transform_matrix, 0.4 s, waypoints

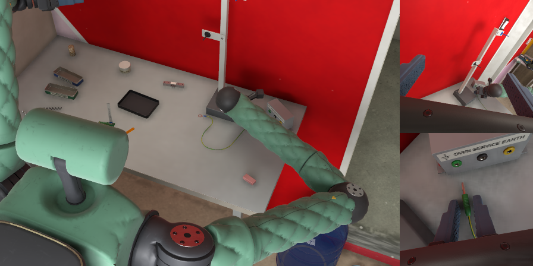R 826 -186 16, 49 -36 -80, -59 -81 0, 20. L 709 393 469, 64 -77 -7, -74 -64 20, 110. Camera -444 -505 1423, 61 26 -75, 39 -92 0
right matrix: 0.642 -0.591 0.489 0.826 -0.472 -0.807 -0.355 -0.186 0.604 -0.002 -0.797 0.016; gripper: 0.020
left matrix: 0.199 -0.744 0.637 0.709 0.074 -0.637 -0.767 0.393 0.977 0.200 -0.071 0.469; gripper: 0.110

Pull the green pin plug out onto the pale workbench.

right matrix: 0.651 -0.577 0.494 0.824 -0.461 -0.817 -0.347 -0.184 0.604 -0.001 -0.797 0.026
left matrix: 0.198 -0.745 0.637 0.709 0.074 -0.637 -0.767 0.392 0.977 0.199 -0.071 0.469
